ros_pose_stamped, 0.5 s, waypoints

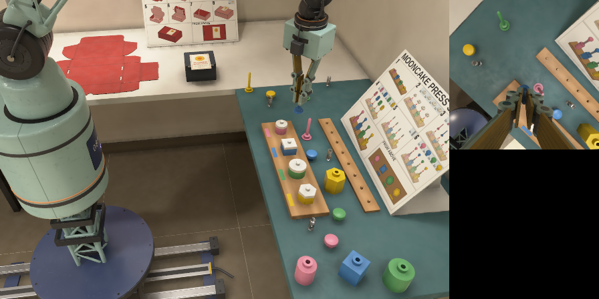R 788 15 941, 2 1 -100, 60 -80 0, 8. Base. Camera 417 -946 1627, 10 73 -67, 99 -14 0
pose: {position: {x: 0.7883, y: 0.0154, z: 0.9407}, orientation: {x: -0.948, y: -0.319, z: -0.010, w: 0.002}}
gripper: {position: 0.0075}
base: {forward: 0.0000, left: 0.0000, turn_left: 0.000}

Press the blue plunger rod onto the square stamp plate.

pose: {position: {x: 0.7391, y: -0.0838, z: 0.9441}, orientation: {x: -0.948, y: -0.319, z: -0.001, w: -0.001}}
gripper: {position: 0.0005}
base: {forward: -0.0001, left: 0.0000, turn_left: 0.000}
